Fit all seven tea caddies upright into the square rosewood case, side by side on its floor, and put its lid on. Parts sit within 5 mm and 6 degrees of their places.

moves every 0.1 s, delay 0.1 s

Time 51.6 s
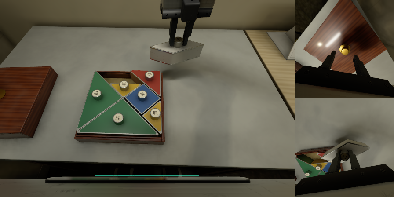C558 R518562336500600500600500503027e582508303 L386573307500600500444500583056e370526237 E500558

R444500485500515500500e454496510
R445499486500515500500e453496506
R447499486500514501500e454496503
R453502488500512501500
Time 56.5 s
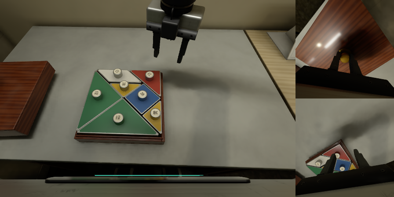C558 R517566325500600501594501466056e585507301 L388576307500600499444501583027e370526238 E500558

R560501500e545504470 L544468499500501500500
R558500500499500500500e540506469 L552473498
R551500500e532507472 L557482498500502499500
R542500500e524505476 L559490498
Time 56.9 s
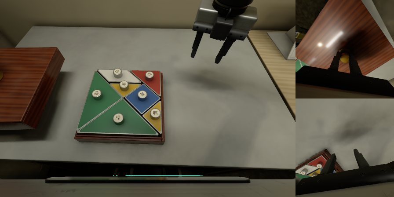C558 R543566325499600501594501466056e606510288 L406563307499600500445500583027e370521245 E500558

R528500500 L559496498500502500500
R517500500 L559498499e516476540
R508500500 L559500499500502499500e521474541
L559499498
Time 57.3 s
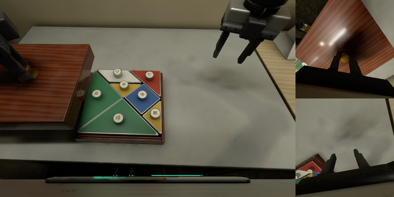C558 R556566325499600500594501466056e613512280 L431560306499600500447499585027e375512261 E500558

L559499498
L559500498500501499500
L559501499500502499500
L557502499e546484538
